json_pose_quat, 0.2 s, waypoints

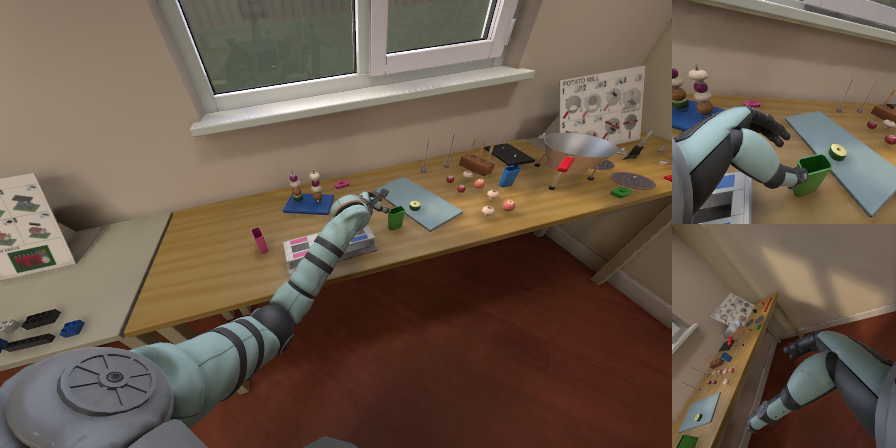R 339 -407 343, 64 72 -29, 64 -70 -32, 81, tips 13 -10 103, 18 89 104, 3 90 105. L 705 228 114, 63 -49 -60, -61 -79 1, 41, tips 13 -12 104, 18 -66 105, 4 -66 105. Base. Head 29 33. Camera 161 42 562, 62 41 -67, 48 -87 -9
{"right": {"position": [0.339, -0.407, 0.343], "rotation": [0.332, -0.777, -0.202, -0.495], "gripper": 0.081, "thumb": [0.013, -0.010, 0.103], "index": [0.018, 0.089, 0.104], "middle": [0.003, 0.090, 0.105]}, "left": {"position": [0.705, 0.228, 0.114], "rotation": [0.148, 0.845, -0.288, 0.425], "gripper": 0.041, "thumb": [0.013, -0.012, 0.104], "index": [0.018, -0.066, 0.105], "middle": [0.004, -0.066, 0.105]}, "base": [0.000, 0.000, 0.000], "head": [0.511, 0.583]}

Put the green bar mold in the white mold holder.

{"right": {"rotation": [0.331, -0.777, -0.203, -0.496]}, "left": {"position": [0.709, 0.224, 0.110], "rotation": [0.147, 0.846, -0.293, 0.420]}}
